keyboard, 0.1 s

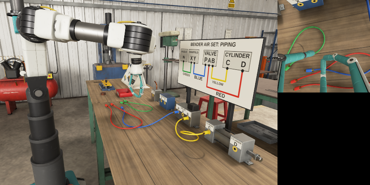R -2 307 1039, 5 99 13, -35 14 -93, 17, tips 0 -35 199, 5 1 198, -4 1 198. Camera 419, 0 27 96, 100 0 0

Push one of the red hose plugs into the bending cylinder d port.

> a23 f2 w14 i1 e3 j3 x15
